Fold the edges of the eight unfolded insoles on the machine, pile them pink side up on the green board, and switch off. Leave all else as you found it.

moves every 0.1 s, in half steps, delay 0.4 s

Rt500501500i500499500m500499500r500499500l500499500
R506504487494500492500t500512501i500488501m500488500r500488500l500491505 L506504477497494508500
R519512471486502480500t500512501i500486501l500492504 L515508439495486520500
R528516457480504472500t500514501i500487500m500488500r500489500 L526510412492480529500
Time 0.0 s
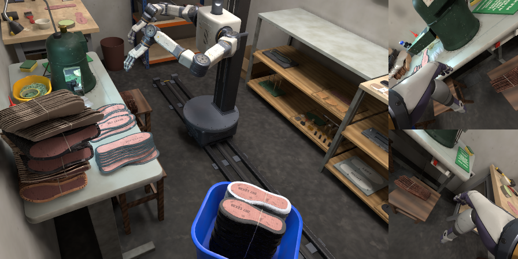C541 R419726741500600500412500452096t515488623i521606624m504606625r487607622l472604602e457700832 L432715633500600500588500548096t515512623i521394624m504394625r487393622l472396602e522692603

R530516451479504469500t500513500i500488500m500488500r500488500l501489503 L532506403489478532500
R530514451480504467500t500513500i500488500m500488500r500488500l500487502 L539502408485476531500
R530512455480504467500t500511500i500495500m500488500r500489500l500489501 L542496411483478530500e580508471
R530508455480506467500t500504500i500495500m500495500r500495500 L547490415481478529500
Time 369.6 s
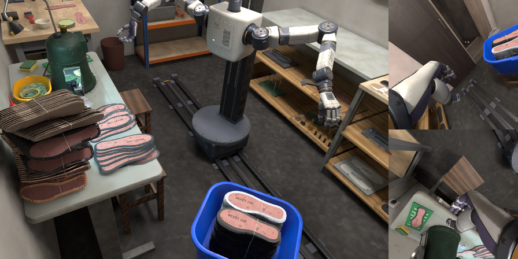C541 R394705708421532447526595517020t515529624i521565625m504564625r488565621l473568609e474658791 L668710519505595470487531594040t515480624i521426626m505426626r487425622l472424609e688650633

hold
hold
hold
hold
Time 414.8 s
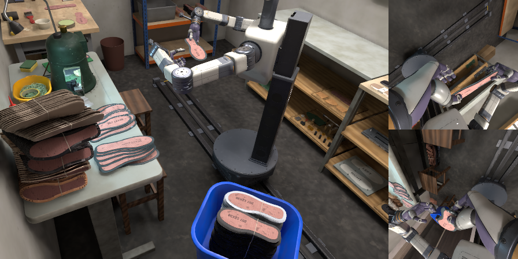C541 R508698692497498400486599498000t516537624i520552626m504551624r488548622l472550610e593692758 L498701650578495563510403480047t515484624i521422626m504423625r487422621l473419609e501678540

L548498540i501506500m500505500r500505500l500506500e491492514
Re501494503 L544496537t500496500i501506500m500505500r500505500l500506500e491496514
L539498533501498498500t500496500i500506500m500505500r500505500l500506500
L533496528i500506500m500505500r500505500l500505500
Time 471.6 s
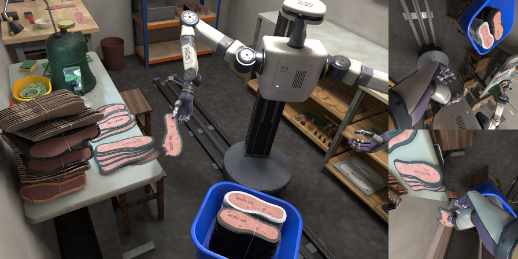C541 R494703502469498405499600498000t514536624i522551625m504551625r488547622l473549609e505643619 L684699481410497544508401509040t515481625i521426625m504426625r488425622l472423609e765675538

R416476515498556506500
R422478524498558506500
R426482529498558506500
R434486536498556506500
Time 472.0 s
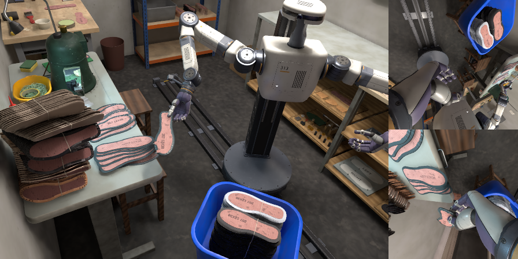C541 R487700502457497410498600498000t514536624i522551625m504551625r488547622l473549609e504645618 L684699481410497544508401509040t515481625i521426625m504426625r488425622l472423609e765675538

R441492541500556506500
R450494546502558507500
R458498549502558507500
R466504554502556507500t501513496
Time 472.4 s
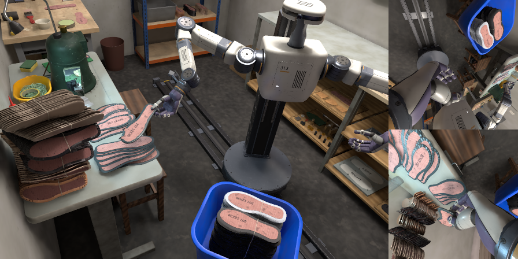C541 R468696508423494436493600499000t514536624i522551625m504551625r488547622l473549609e499650612 L684699481410497544508401509040t515481625i521426625m504426625r488425622l472423609e765675538

R475508555502556505500
R487510557502556505500
R495514556502556505500
R504518554504556506500
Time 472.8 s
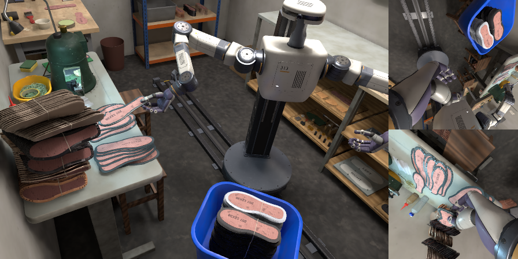C541 R457695519405490470489599503000t514536624i522551625m504551625r488547622l473549609e496653605 L684699481410497544507401509040t515481625i521426625m504426625r488425622l472423609e765675538

R509520552505554504500
R507514534503536503500
hold
R501502503500504500500
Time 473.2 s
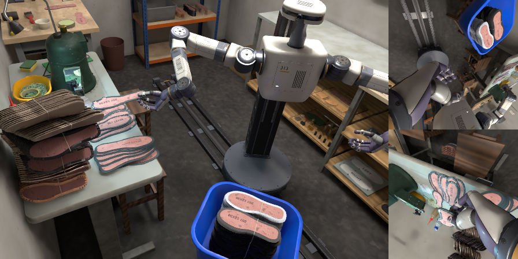C541 R455697532401487507488599510000t514536624i522551625m504551625r488547622l473549609e493657598 L684699481410497544507401509040t515481625i521426625m504426625r488425622l472423609e765675538

hold
hold
hold
hold
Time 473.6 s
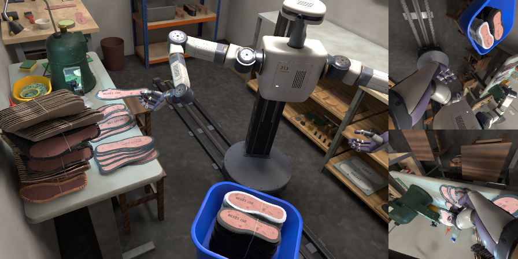C541 R456699538405485527489598514000t514536624i522551625m504551625r488547622l473549609e492659594 L684699481410497544507401509040t515481625i521426625m504426625r488425622l472423609e765675538

hold
Rt502513496
hold
R492500499
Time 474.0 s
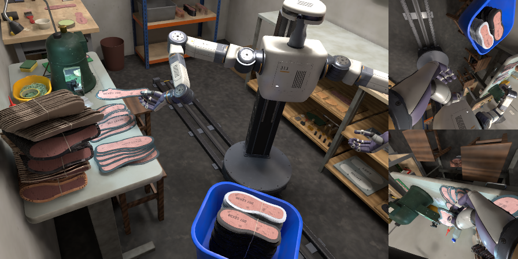C541 R456699538405485528489598514000t514536624i522551625m504551625r488547622l473549609e492659594 L684699481410497544507401509040t515481625i521426625m504426625r488425622l472423609e765675538

R466500494497498501500
R440500490493498502500
R426500487492498504500
R426500487492498504500
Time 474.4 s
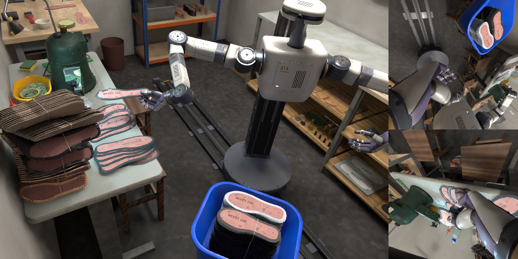C541 R456699538405485527489598514000t515536624i522551625m504551625r488547622l473549609e492659594 L684699481410497544508401509040t515481625i521426625m504426625r488425622l472423609e765675538

R426500487492496504500
R428500488492496504500
R428500488493496502500
R428502488
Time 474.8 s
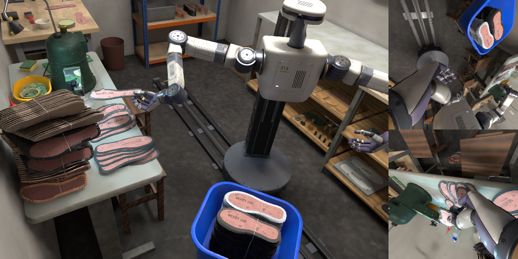C541 R444699536405485527487599510000t515536624i522551625m504551625r488547622l473549609e492659594 L684699481410497544507401509040t515481625i521426625m504426625r488425622l472423609e765675538

R426502489497496501500
R426500489
R426500489
R435500492
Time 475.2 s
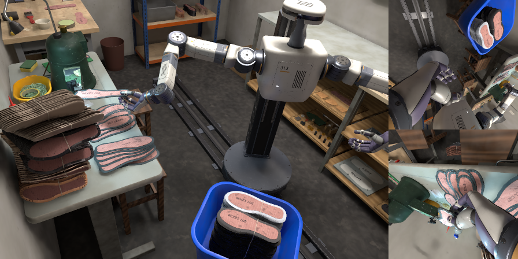C541 R430699534405485527485599505000t515536624i522551625m504551625r488547622l473549609e492660592 L684699481410497544508401509040t515481625i521426625m504426625r488425622l472423609e765675538

R460502505500498500500
R484502516
R499504516500498500500
R499504510
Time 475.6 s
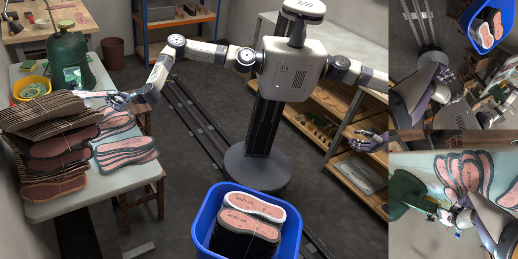C541 R415699532405484526485599504000t515536624i522551625m504551625r488547622l473549609e491663588 L684699481410497544507401509040t515481625i521426625m504426625r488425622l472423609e765675538

R499506504
R498504506
R500502511
R499500515
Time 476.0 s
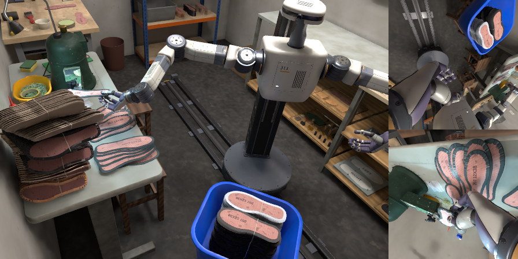C541 R412700534404484525485599504000t515536624i522551625m504551625r488547622l473549609e491661589 L684699481410497544508401509040t515481625i521426625m504426625r488425622l472423609e765675538

R499498516
R497500516
R497500516
R497500514
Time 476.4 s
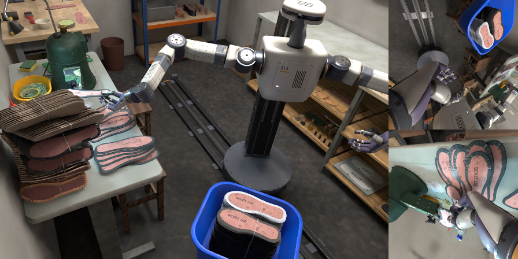C541 R411700535404484525485599504000t515536624i522551625m504551625r488547622l473549609e491661590 L684699481410497544507401509040t515481625i521426625m504426625r488425622l472423609e765675538

R499500515
R500502513
R506502508500502500500t502514495i499495498
R510500501500504500500
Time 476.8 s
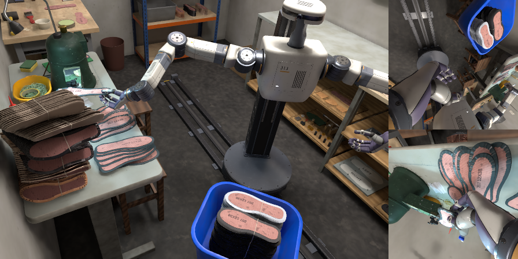C541 R411700539404484525485599504000t515536624i522551625m504551625r488547622l473549609e492659593 L684699481410497544508401509040t515481625i521426625m504426625r488425622l472423609e765675538

R517500495500506500500
R517500493500506500500
R518502491500508500500
R515500493500508500500
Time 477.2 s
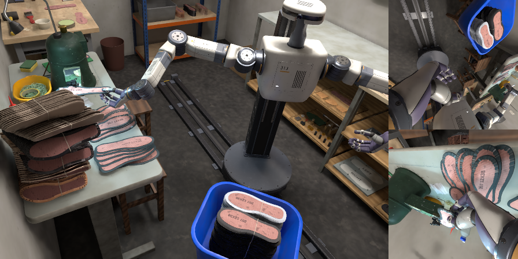C541 R411700541405484525485599504000t515536624i521551625m504551625r488547622l473549609e492658594 L684699481410497544508401509040t515481625i521426625m504426625r488425622l472423609e765675538

R518504491500508500500
R515500493500508500500
R517502493500506500500
R515498499
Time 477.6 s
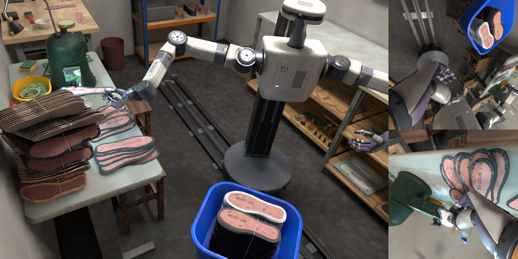C541 R414700540406484529485599505000t515536624i521551625m504551625r488547622l473549609e492659593 L684699481410497544507401509040t515481625i521426625m504426625r488425622l472423609e765675538

R516502501
R514498507
R515502505
R514500507e502502513
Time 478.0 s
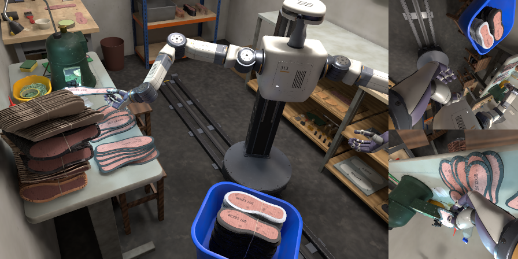C541 R417700539407484534485599505000t515537624i521551625m504551625r488547622l473549609e491660590 L684699481410497544507401509040t515481625i521426625m504426625r488425622l472423609e765675538

R515500505
R514498507
R516500510500498500500
R516500510
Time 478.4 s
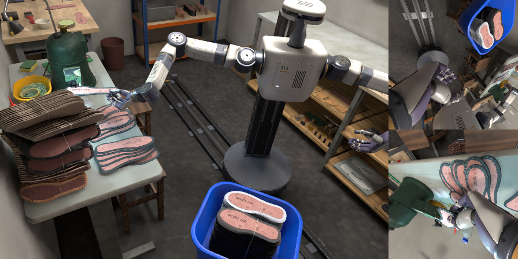C541 R420700540407484534485599505000t515537624i521551625m504551625r488547622l473549609e492659592 L684699481410497544507401509040t515481625i521426625m504426625r488425622l472423609e765675538

R514500509500498500500
R513500506
R512500502
R513500500
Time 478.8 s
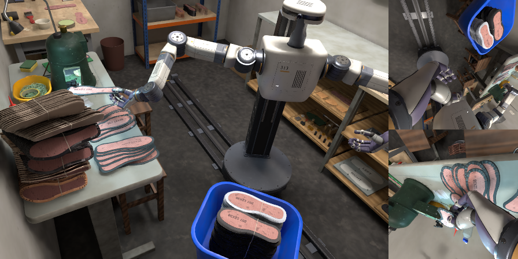C541 R423701542407485533486599505000t515537624i521551625m504551625r488547622l473549609e492659595 L684699481410497544507401509040t515481625i521426625m504426625r488425622l472423609e765675538

R514500503
R515500505
R513500505500502500500
R511500504500504500500
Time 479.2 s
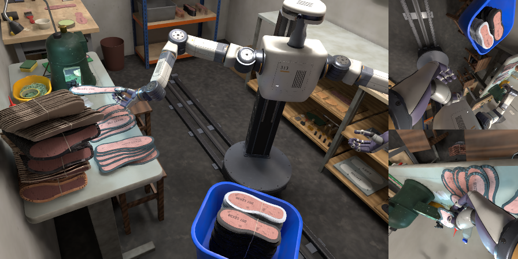C541 R425700543407485533486599505000t515537624i521551625m504551625r488547622l473549609e492658596 L684699481410497544507401509040t515481625i521426625m504426625r488425622l472423609e765675538

hold
hold
hold
hold
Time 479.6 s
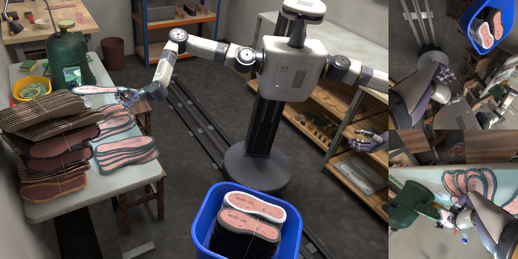C541 R428701543407485533486599505000t515537624i521551625m504551625r488547622l473549609e493657597 L684699481410497544507401509040t515481625i521426625m504426625r488425622l472423609e765675538

hold
R517500489
R534496480499500502500
R551494475
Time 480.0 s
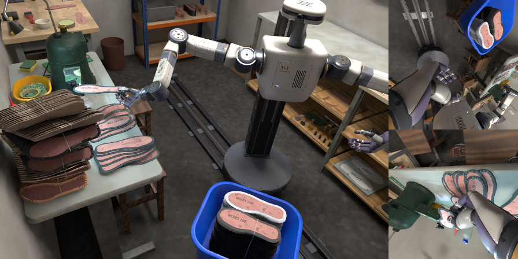C541 R429700544407485534486599505000t515537624i521551625m504551625r488547622l473549609e493657597 L684699481410497544508401509040t515481625i521426625m504426625r488425622l472423609e765675538

R557488477
R563482482
R567478483500496500500
R555484477501482498500
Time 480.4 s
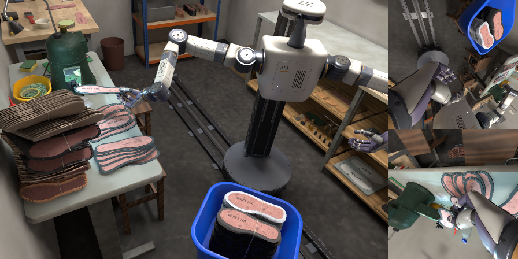C541 R433700541407484534485599505000t515537624i521551625m504551625r488547622l473549609e492658595 L684699481410497544507401509040t515481625i521426625m504426625r488425622l472423609e765675538

R535492466499466497500
R516502455499454497500
R510506446499446496500
R513510443502442494500
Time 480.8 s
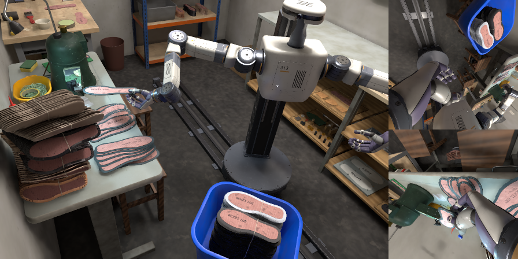C541 R446697537406485532485599505000t515537624i521551625m504551625r488547622l473549609e492658595 L684699481410497544507401509040t515481625i521426625m504426625r488425622l472423609e765675538

R522510442502440494500e512484538
R534510444501438496500
R544508446501438496500
R553508451502440494500
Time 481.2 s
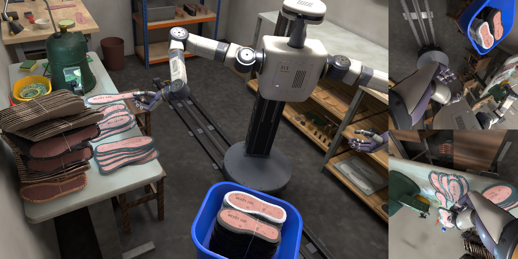C541 R449697528401487505487599500000t515537624i521551625m504551625r488547622l473549609e493656599 L684699481410497544508401509040t515481625i521426625m504426625r488425622l472423609e765675538

R563508454502440494500
R573508460504438495500
R580508466503438497500
R586508473503438497500
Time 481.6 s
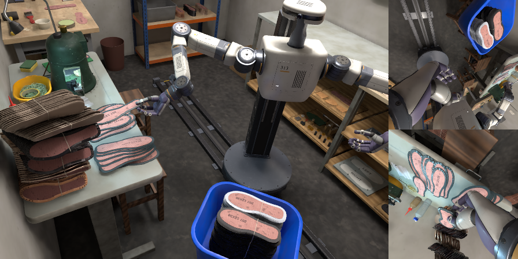C541 R457699514409490460491600496000t515537624i521551625m504551625r488547622l473549609e497651607 L684699481410497544508401509040t515481625i521426625m504426625r488425622l472423609e765675538

R592510479503438497500
R599510488505438498500e524478534
R596508493505442498500e520488533
R565504497503462497500e514496522
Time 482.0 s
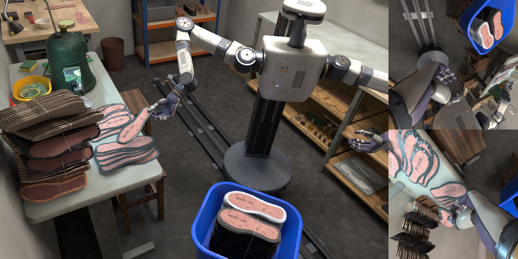C541 R472701505432494427496600496000t515537624i521551625m504551625r488547622l473549609e501647614 L684699481410497544508401509040t515481625i521426625m504426625r488425622l472423609e765675538

hold
R503502499500496500500
hold
hold
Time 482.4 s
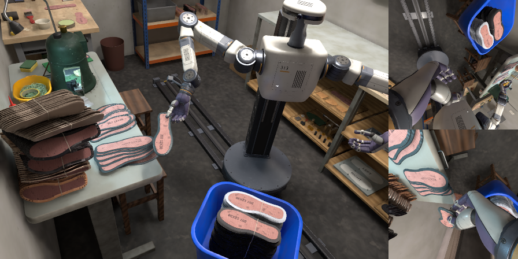C541 R490703502462497407499600498000t515537624i521551625m504551625r488547622l473549609e504644618 L684699481410497544508401509040t515481625i521426625m504426625r488425622l472423609e765675538

hold
hold
hold
hold
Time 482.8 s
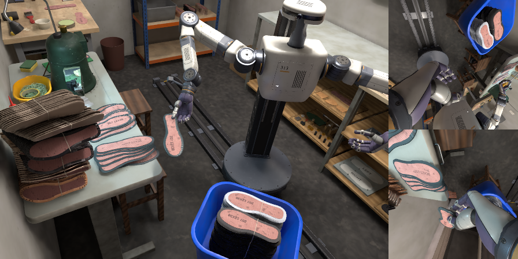C541 R494703501469498405499600498000t515537624i521551625m504551625r488547622l473549609e505644619 L684699481410497544507401509040t515481625i521426625m504426625r488425622l472423609e765675538

hold
hold
hold
hold
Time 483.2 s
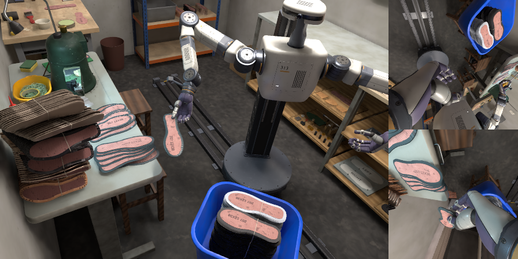C541 R494703501469498405499600498000t515537624i521551625m504551625r488547622l473549609e505644619 L684699481410497544507401509040t515481625i521426625m504426625r488425622l472423609e765675538

hold
hold
hold
B497499497
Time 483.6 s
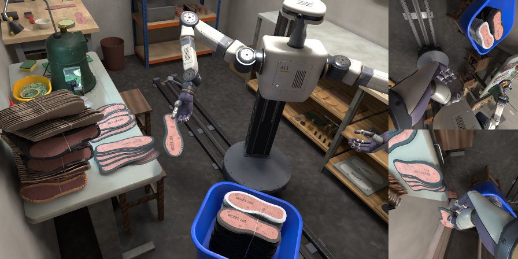C541 R494703501469498405499600498000t515537624i521551625m504551625r488547622l473549609e505644619 L684699481410497544508401509040t515481625i521426625m504426625r488425622l472423609e765675538

B492495492
B484490484
B477486477
B470481470
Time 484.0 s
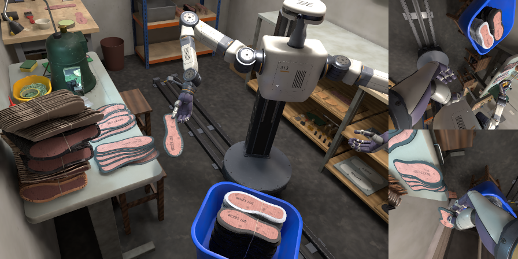C541 R494703502469498405499600498000t515537624i521551625m504551625r488547622l473549609e505644620 L684699481410497544508401509040t515481625i521426625m504426625r488425622l472423609e765675538

B464476464
B459472459
B455467454
B452462450
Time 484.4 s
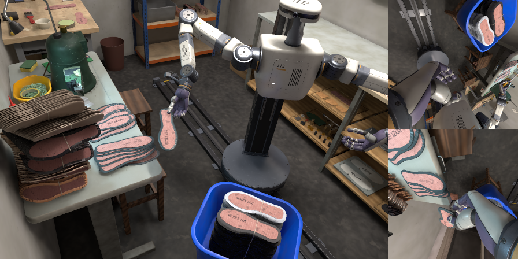C541 R485703516464498407499600498000t515537624i521551625m504551625r488547622l473549609e501644637 L674699486413497548508401509040t515481625i521426625m504426625r488425622l472423609e756675539

R499500502 B450457446
B450454444
B450451443
B451448442
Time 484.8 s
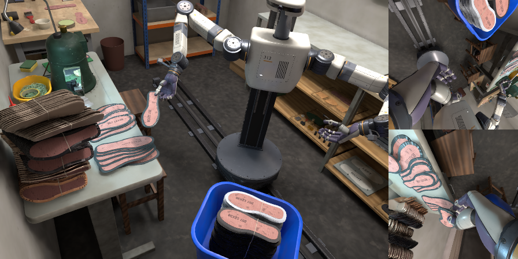C541 R468703549455498411499600498000t515537624i521551625m504551625r488547622l473549609e498644664 L653699498418497558509401508040t515481625i521426625m504426625r488425622l472423609e742675542

B453445442
B458445443
B461445444
Rt500513495i499493497 B466447448
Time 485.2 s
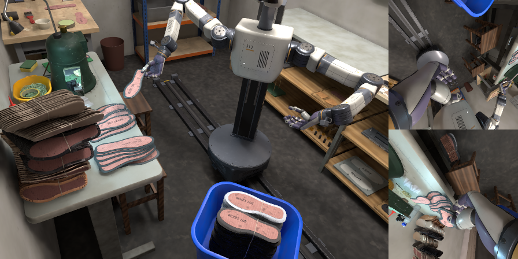C541 R443703607439498421499600498000t515537624i521551625m504551625r488547622l473549609e493644720 L615699523430497572510401506040t515481625i521426625m504426625r488425622l472423609e706675551

B471450452
B475454456
B480460462
B484466468
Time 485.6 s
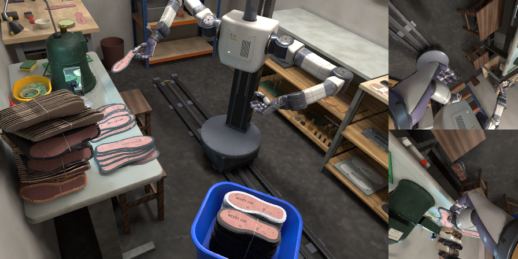C541 R425703661427498432499600498000t515537624i521551625m504551625r488547622l473549609e492644762 L580699549443497582511401504040t515481625i521426625m504426625r488425622l472423609e675675560

B488473475
Rt501513495i499494498m501495498 B492479481
B496487488
hold
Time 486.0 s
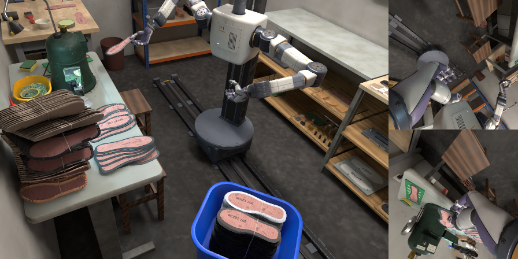C541 R415703697419498441498600498000t514536624i521551625m504551625r488547622l473549609e493644785 L557698568453497588511401503040t515481625i521426625m504426625r488425622l472423609e656675567

hold
hold
hold
hold
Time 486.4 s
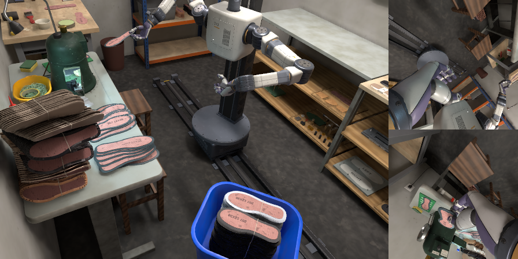C541 R411703715416498446498600498000t515537624i520551625m504551625r488547622l473549609e494644799 L545698579458497591511401502040t515481625i521426625m504426625r488425622l472423609e644675571

hold
hold
hold
hold
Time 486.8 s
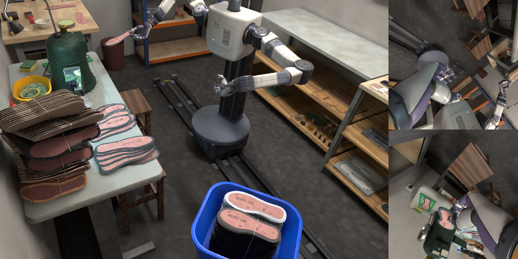C541 R412703715416498446498600499000t515537624i520551625m504551625r488547622l473549609e495644799 L545699578458497591512401502040t515481625i521426625m504426625r488425622l472423609e644675571

hold
hold
hold
hold
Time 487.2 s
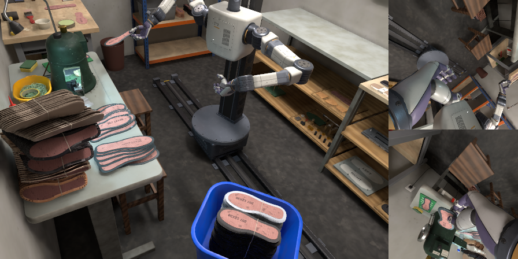C541 R411703715416498446498600499000t515537624i520551625m504551625r488547622l473549609e494644799 L545699578458497591512401502040t515481625i521426625m504426625r488425622l472423609e644675571

hold
hold
hold
hold
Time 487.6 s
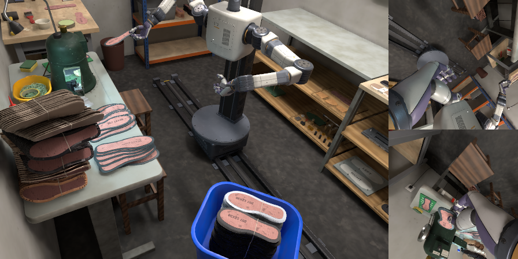C541 R411703715416498446498600499000t515537624i520551625m504551625r488547622l473549609e495644799 L545699578458497591512401502040t515481625i521426625m504426625r488425622l472423609e644675571

hold
hold
hold
hold
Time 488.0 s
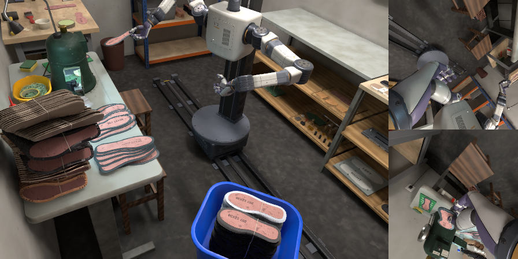C541 R411703715416498446498600499000t515537624i520551625m504551625r488547622l473549609e495644799 L545699578458497591512401502040t515481625i521426625m504426625r488425622l472423609e644675571

hold
hold
hold
hold
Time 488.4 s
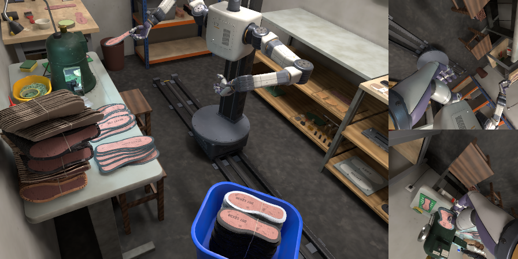C541 R411703715416498446498600499000t515537624i520551625m504551625r488547622l473549609e495644799 L545699578458497591512401502040t515481625i521426625m504426625r488425622l472423609e644675571

hold
hold
hold
hold
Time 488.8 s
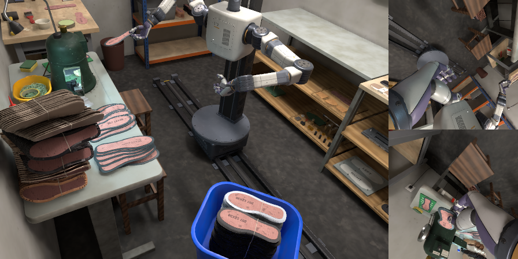C541 R411703715416498446498600499000t515537624i520551625m504551625r488547622l473549609e495644799 L545699578458497591512401502040t515481625i521426625m504426625r488425622l472423609e644675571

hold
hold
hold
hold
